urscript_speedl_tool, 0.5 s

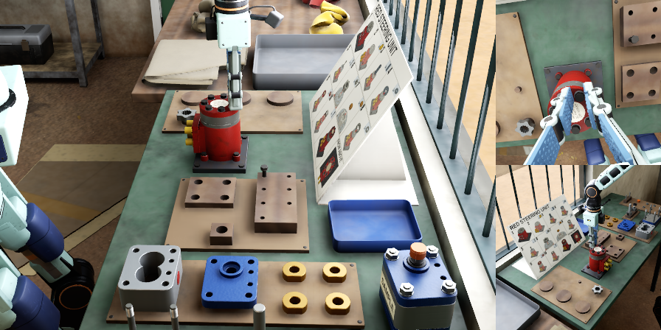R -38 559 1143, 0 100 0, 9 0 -100, 19. Base. Camera 1527, -1 53 85, 100 2 0

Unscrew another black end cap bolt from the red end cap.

speedl(in_tool([-0.001, -0.001, 0.000, 0.00, 0.00, 0.06]), a=5)
rq_move(239)
set_base([0.000, 0.000, 0.000])
